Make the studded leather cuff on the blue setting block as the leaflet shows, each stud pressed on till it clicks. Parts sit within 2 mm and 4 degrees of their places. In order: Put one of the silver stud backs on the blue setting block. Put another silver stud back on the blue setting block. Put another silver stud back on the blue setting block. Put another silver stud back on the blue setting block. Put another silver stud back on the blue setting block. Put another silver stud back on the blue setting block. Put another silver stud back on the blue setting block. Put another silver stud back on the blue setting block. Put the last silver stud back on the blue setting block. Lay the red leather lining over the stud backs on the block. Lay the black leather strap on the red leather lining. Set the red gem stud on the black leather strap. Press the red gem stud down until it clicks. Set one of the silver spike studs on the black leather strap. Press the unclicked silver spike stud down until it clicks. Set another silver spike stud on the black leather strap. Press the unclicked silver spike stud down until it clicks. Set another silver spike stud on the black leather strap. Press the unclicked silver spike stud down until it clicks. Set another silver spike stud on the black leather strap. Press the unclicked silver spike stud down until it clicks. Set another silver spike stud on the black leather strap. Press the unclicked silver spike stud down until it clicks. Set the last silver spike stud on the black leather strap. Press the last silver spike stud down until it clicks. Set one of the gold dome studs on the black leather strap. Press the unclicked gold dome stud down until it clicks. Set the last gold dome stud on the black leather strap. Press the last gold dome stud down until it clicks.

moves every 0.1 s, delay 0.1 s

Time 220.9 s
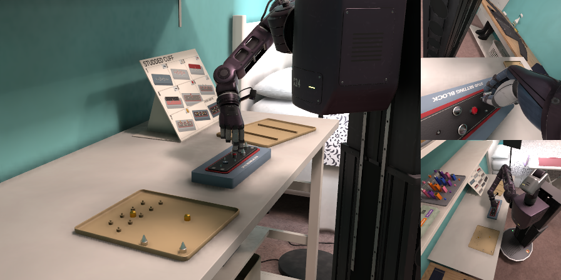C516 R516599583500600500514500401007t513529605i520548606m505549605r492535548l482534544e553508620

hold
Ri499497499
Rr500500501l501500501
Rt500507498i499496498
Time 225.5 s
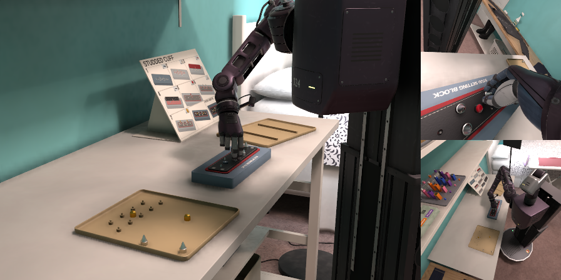C516 R516604583500600500514500401009t512527606i520549605m505550605r492535550l482534545e550511621

Rt500496499m500505500r500498503l500499503
Rm500502500
Rt501500500i500501500r500498503l500500503
R500498499r500500502
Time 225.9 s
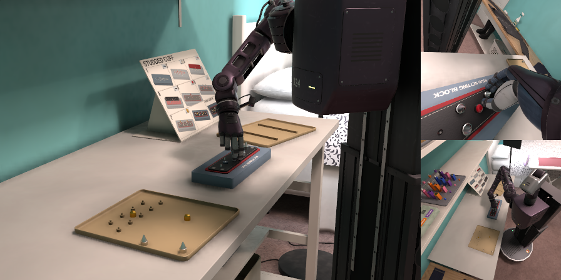C516 R516604583500600500514500401020t512523604i520555605m505556605r492534552l482533547e550511621

R500496499r500500502
R499495499t500505500i500495500m500495500r500500502l501500502
hold
Rt500505500i500495500m500495500
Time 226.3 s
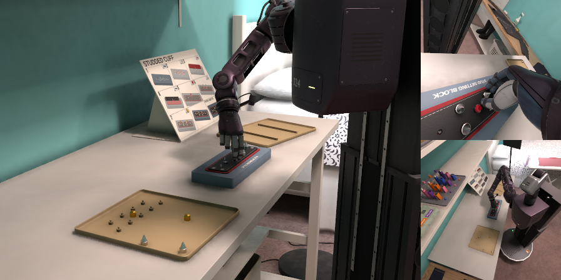C516 R515602583500600500514500401016t513525605i520553606m505553605r492533555l482533550e551510621

Rt500505500i500495500m500495500
Rt500501500i500499500m500499500
Rt500506498i499496499m500497499r500501499l500500499
Rt500502499i500498499m500499499r499500500
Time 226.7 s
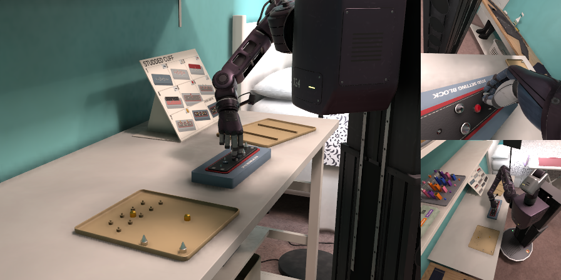C516 R515602583500600500514500401006t513529605i520548606m505549605r492533555l483533550e551510621

Rt500506498i499496499m500497499r499500499
Rt501509497i499495498m500495498r500500498l500500498
Rt501511497m499494498
R500501499t501509497r500500498l501500498
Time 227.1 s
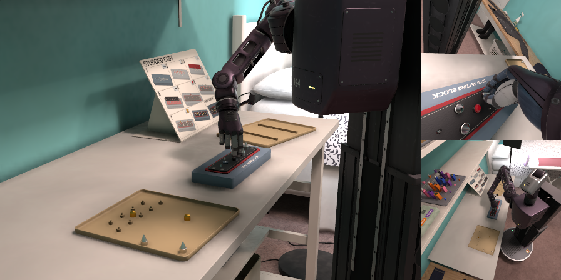C516 R515602583500600500514500401002t513533603i519546605m506548605r492534554l482533549e551510621

R500504499m499493497r500500498l501500498
R500506499r500500498
R500508499500500500500r500500498l500500498
R500509499t501509497r500500498l500500498
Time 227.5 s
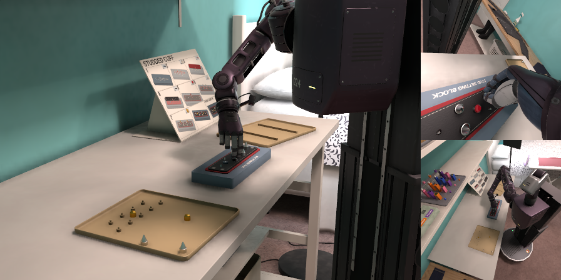C516 R515603582500600500514500401001t513532603i519545604m504547605r492533551l483533546e550511621

Rm501495498r500500498
R499506499500500500500
Ri499497499r500501498l500501498
hold
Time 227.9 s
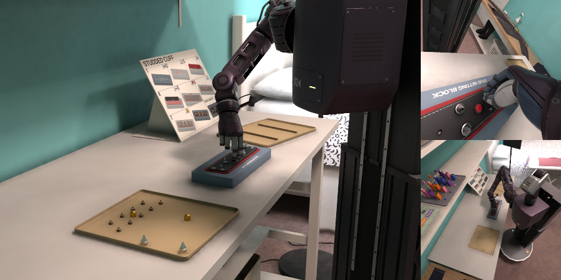C516 R515603582499600499514500401002t514532604i519545604m505547605r492533549l482533545e550511621

hold
R500505499
R500503499r499501499l500501499
R500501499
R500500499t500507498m500496498r500501500
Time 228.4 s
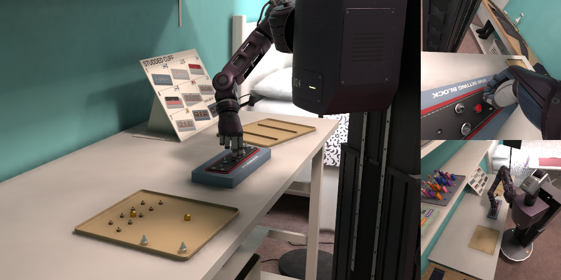C516 R515603583499600500514500401002t514532603i519546604m505548605r491535547l482535543e550511621

R500500499t500502500i500499500m500498499r500500501l500499500
Rt500498500i500501500m500500499r501499501
Rt500496500i500503500m500503499l500499501
Ri500503500
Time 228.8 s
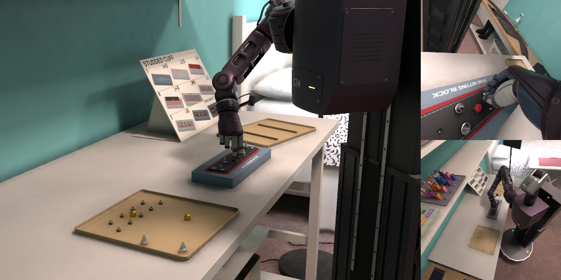C516 R515603583500600500514500401004t513531604i520546604m506549605r492534548l482534543e551511621

Rm500502500
R500499498
R500494499
R499488497t500499500i500502500m500502500r500500502l501500501
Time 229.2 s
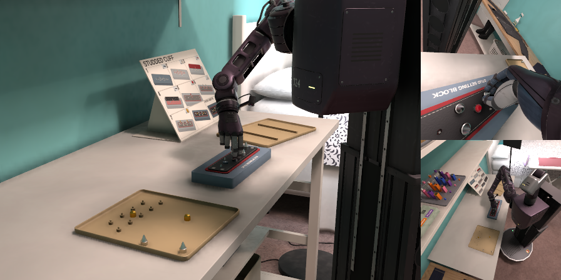C516 R515602583500600500514500401009t513528604i520549605m506551605r492534548l482534543e551510621

R496486489500498500500t500498500i500503500r499500503l501499503
R491487478500495500500t499497501i500503501r499499503l500499502
R484491466500492500500r499500505l500499504
R479495455500490500500i500502500
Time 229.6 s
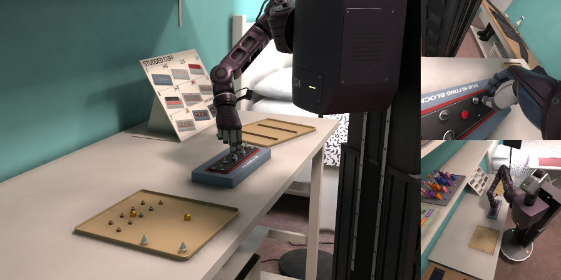C516 R513598577500600500519500402014t513526604i520552605m506553605r492533551l482533546e550509621

R476498449500488500500i500501500l500500503
R476499447500488500500t500499500i500501500m500501500r500500502
R476499447500488500500l500500501
R477499447500488500500i500501500
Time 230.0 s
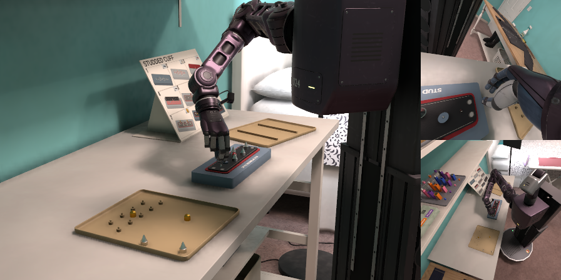C516 R503597557500600500535500406016t512525605i520554605m506554605r491534555l482533549e530515620

R477499447500488500500
R477500447500488501500
R477500448499488501500e446515464
R477499449499488500500m500501500
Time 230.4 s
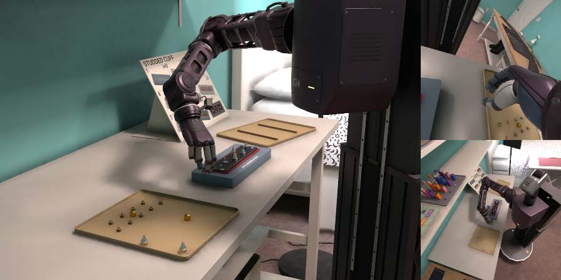C516 R493597535500600500551500414017t512524605i520554605m506554605r491534556l482533549e505524610

R477499448500488500500
R478500448500489501500t500499500i500501500
R477499448500489501500
R478499449500488500500
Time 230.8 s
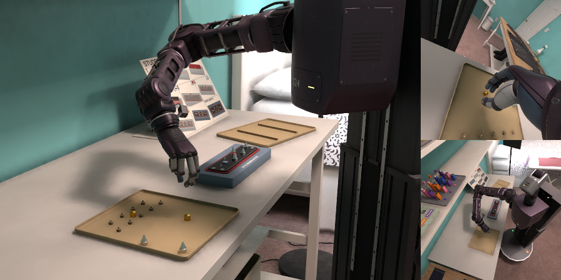C516 R482597511500600500566500425019t512524605i520555605m506555605r491534556l482533549e481530586

R478499448499488500500
R478500448499488501500m500501500e478505443
R478501449500488501500
R479504452500489501500
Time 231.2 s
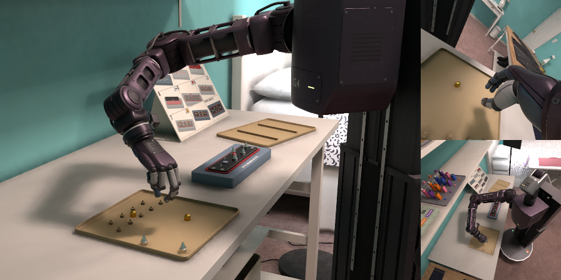C516 R473597492500600500577499436019t512523605i520555605m506556605r491534556l482533549e473533568

R483510460500491501500
R488516470500493501500
R493517484
R497515493
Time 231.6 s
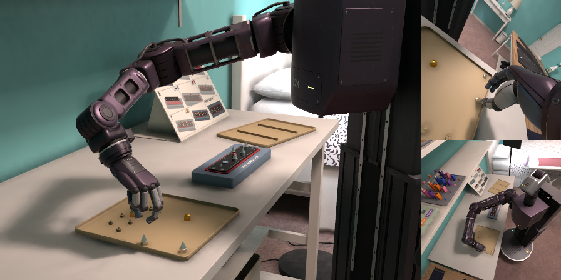C516 R466602477501600500585500447020t512524605i520555605m506556605r491534556l482533549e470538544

R500509498
hold
hold
R501500500500499500500
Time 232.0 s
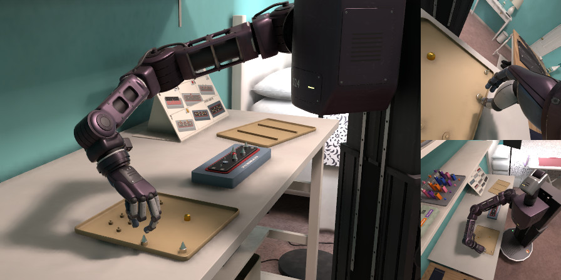C516 R465605476500600500584500446020t512524605i520555605m506556605r491534556l482533549e471540543

hold
hold
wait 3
R503499500
hold
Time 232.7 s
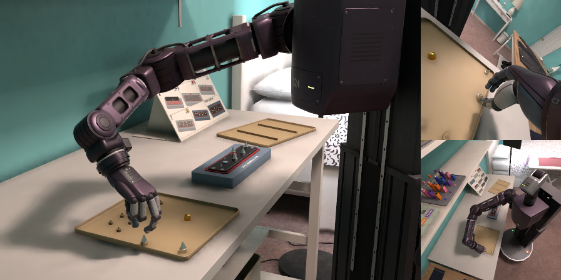C516 R465605476500600500585500447020t512524605i520555605m506556605r491534556l482533549e471540542

hold
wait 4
R502504499
R502509499
R501513499
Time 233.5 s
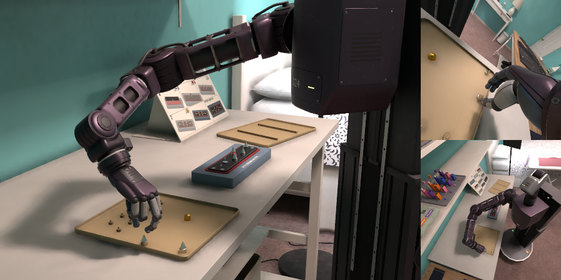C516 R466605477500600500585500447020t512524605i520555605m506556605r491534556l482533549e471540543

R501514499e502505496
R501513499
R501510500
R501506500
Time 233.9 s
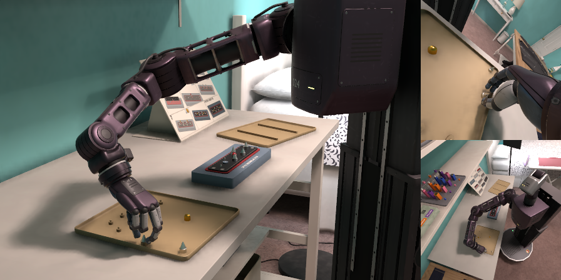C516 R466611476500600500585500447020t512524605i520555605m506556605r491534556l482533549e472543541

hold
hold
Rt500505500i500495500m500495500
hold
Rt500505500i500495500m500495500
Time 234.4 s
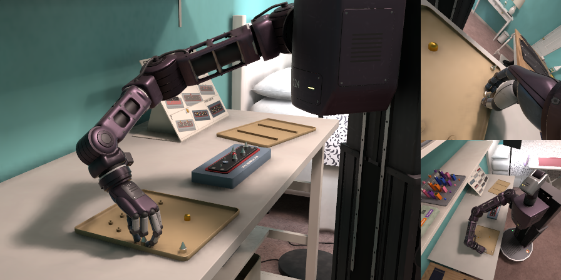C516 R466612476500600500585500447015t512526605i520553605m506554605r491534556l482533549e472544540

Rt500504500i500496500m500495500
Rt501504499i500498500m500499500
Rt501507498i499497499m499498499r500500498l501501498
Rt501507497
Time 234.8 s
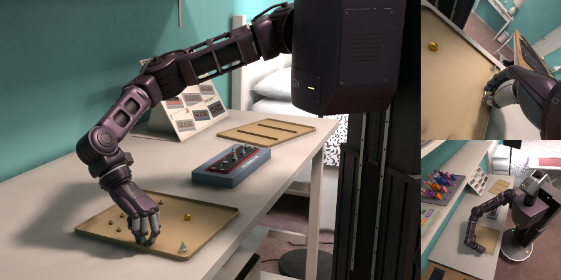C516 R466612476500600500585500447009t513529605i520550606m506551606r491534556l482533549e472544540

Rt500508497i499495498m500495498r500500497
Rt500505499i500496499m500496499l500500498
Rr500500498
Rm500497499r500500498l500500498
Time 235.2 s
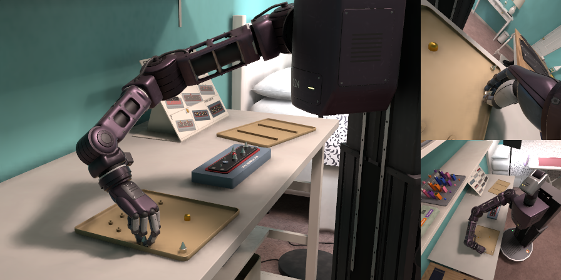C516 R466612477500600500585500447008t512529604i520549605m505550605r492534553l482534547e472544540

Rr500501498
R501496499
R501490499
R502479502500501501500
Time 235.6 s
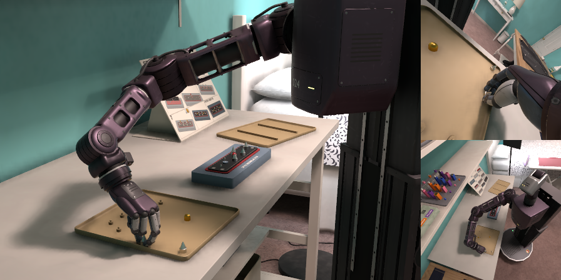C516 R466611476500600500585500447008t512529605i520549605m505550605r492534550l482534545e472543541

R504466506500502500500
R508460515500504500500e493475529
R512465528500506500500e497477542
R517477540500509500500t501507498e503482553
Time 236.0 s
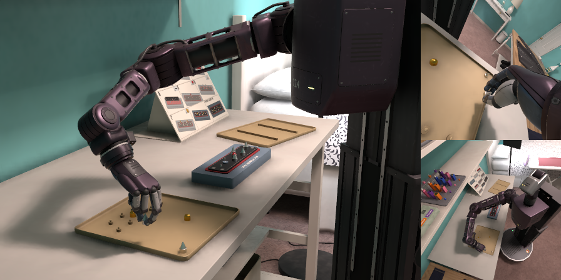C516 R467600479499600500583500445008t512529605i520549605m505550605r492534550l482534545e470536548

R520489548500511499500t501508498r500501499e510487559
R521497553500512499500t501509497i499496498m500496498r500501498l500501499
R522500553501512499500
R522500552501512499500i499496499
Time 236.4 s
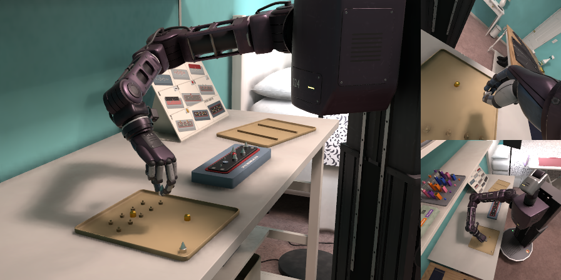C516 R475594501499600499573500431007t513530604i520549605m506550605r492535549l482534545e476529578

R522500552500512499500
R521500553500512500500
R521500553501512500500
R522500552501512499500
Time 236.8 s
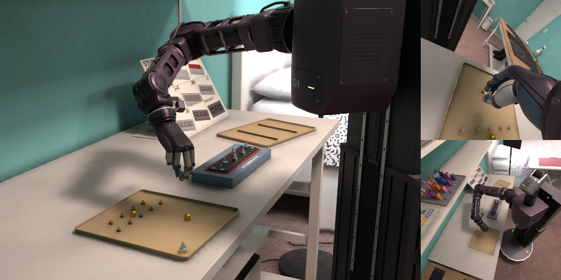C516 R483594520499600499561500421007t513530604i520549606m506550605r492535549l482535544e488527595

R521500552500512499500
R521500552500512499500
R521500552501512500500
R521500552501512500500
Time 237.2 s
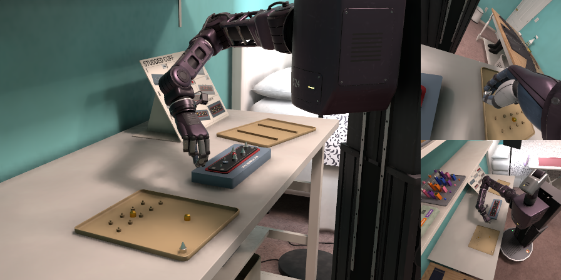C516 R493594545499600499544500410007t513530604i520549606m506550605r492535549l482535544e516520616

R520500552500512500500e559482519
R520500552500512499500
R520501552501512499500
R520503550501511499500
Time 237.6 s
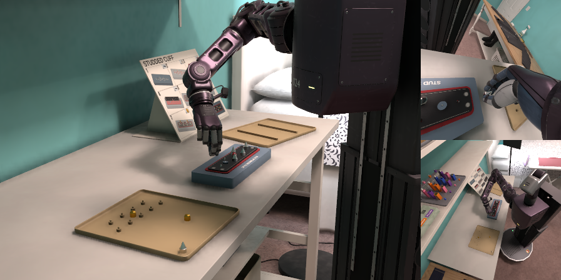C516 R501594564499600499530499405007t513530604i520549606m506550605r492535549l482535544e534514621

R518506545501510500500
R513510535501508500500
R507512521501505500500t500506499
R503510508t500505499m499497499
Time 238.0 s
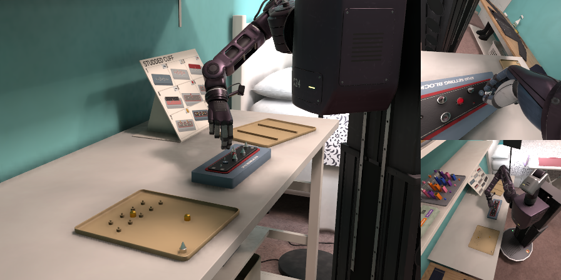C516 R509597585499600500515500401007t513530604i520549606m506550605r492535549l482535544e550510621

Ri499497499r500500501
R499501499t501506498l500500501
Rm500497499
hold
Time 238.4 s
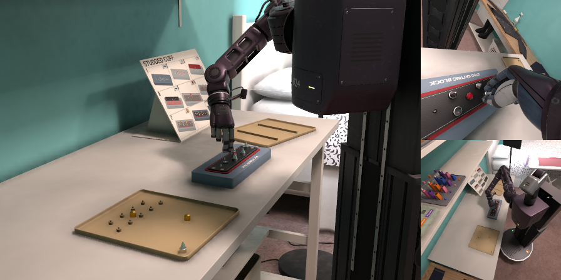C516 R509599586499600500514500401008t512529605i520549606m505550605r492535550l482535545e550510621

hold
hold
hold
R499500498
hold
